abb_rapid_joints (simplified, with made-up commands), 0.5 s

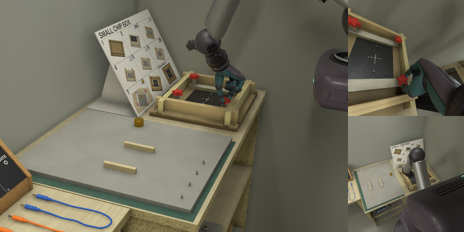R joints 5 54 -1 105 134 -48 -26, 424 -150 73, 0 0 -100, -51 -86 0, 8, tips 12 31 124, 15 64 125, 7 45 63, -10 43 56, -22 42 51. Torso joints 846. Base. Camera 133 1230 630, 29 -86 -41, -94 -34 4
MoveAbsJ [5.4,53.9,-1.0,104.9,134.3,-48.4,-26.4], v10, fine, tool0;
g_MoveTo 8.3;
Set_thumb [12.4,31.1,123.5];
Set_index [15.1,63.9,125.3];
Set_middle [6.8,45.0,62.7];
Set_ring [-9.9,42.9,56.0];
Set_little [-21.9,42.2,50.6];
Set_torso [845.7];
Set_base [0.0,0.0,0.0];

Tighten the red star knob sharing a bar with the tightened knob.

MoveAbsJ [13.6,57.3,5.4,94.7,148.5,-62.3,-17.2], v100, fine, tool0;
g_MoveTo 0.0;
Set_thumb [23.2,59.9,111.4];
Set_index [21.3,33.7,112.1];
Set_middle [6.8,45.0,62.9];
Set_ring [-10.2,43.4,55.7];
Set_little [-22.2,42.2,51.0];
Set_base [-0.1,0.1,0.0];
